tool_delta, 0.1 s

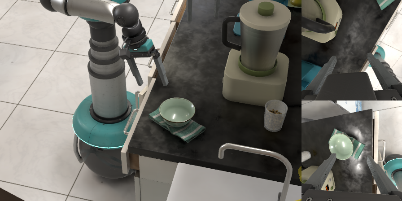R -15 978 1173, 30 94 -14, -85 33 42, 80. L 152 893 1404, 0 100 0, -97 0 -24, 80. Camera 1130, -1 67 74, 100 2 0

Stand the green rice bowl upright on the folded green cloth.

done
